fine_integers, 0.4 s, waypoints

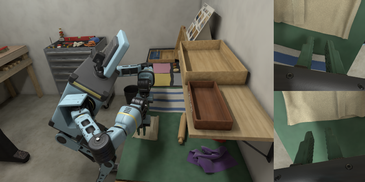R 423 -230 57, 0 0 -100, 100 -1 0, 21. L 427 0 55, 1 1 -100, -100 3 -1, 21. Base. Camera 566 -1022 833, -16 84 -52, 99 13 -8
42278,-22982,5676,-22323,-22089,50,2146,42659,-8,5465,-21731,22492,7,2096,0,0,0

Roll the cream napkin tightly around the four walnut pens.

37914,-20385,2733,-22308,-22087,80,2146,38406,-1302,2494,-21733,22506,33,2096,0,2,0
